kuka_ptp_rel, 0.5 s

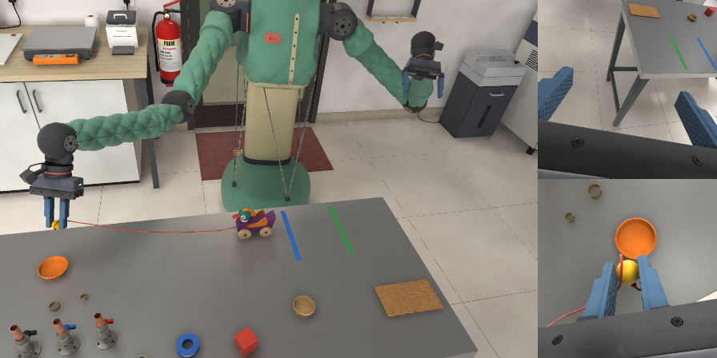R joints 68 14 24 44 -9 -83 161, 1104 -614 127, 48 -7 -88, -14 -99 0, 23. L joints 2 49 30 143 -123 83 22, 576 461 274, 87 -14 -47, -13 -99 5, 110. Torso joints 580. Camera 1817 -163 899, -76 7 -64, 3 100 7

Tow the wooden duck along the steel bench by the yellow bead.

R: PTP_REL {A1 -4.03, A2 -4.29, A3 -0.36, A4 4.62, A5 -1.23, A6 0.31, A7 2.57}
R: GRIP(0.0)
L: PTP_REL {A1 0.05, A2 0.02, A3 -0.08, A4 0.00, A5 -0.03, A6 -0.01, A7 0.03}
